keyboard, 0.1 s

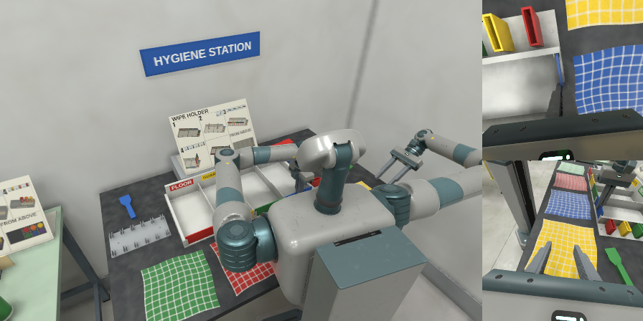R 623 861 964, -69 64 -34, -44 0 90, 54. L 245 949 981, 0 100 0, 45 0 -90, 3. Base. Camera 982, -2 60 80, 100 4 0

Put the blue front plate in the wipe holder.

L> f1 x3
